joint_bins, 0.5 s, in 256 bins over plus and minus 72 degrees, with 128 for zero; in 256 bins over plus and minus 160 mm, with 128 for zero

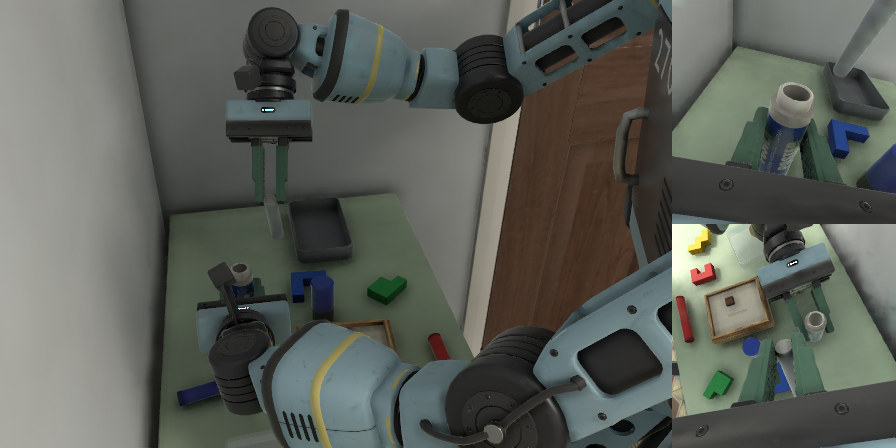R joints 51 9 -23 69 63 -100 105, 512 -85 944, -14 62 -77, 98 22 -1, 16. L joints 38 0 -27 44 101 -47 79, 544 -33 816, 36 -90 -25, -93 -38 0, 30. Torso joints 519. Base. Camera 261 620 1405, 19 -80 -57, -98 -22 -1

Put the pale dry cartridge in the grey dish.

128 134 110 140 110 121 125 0 128 128 128 128 128 128 128 0 128 128 128 128
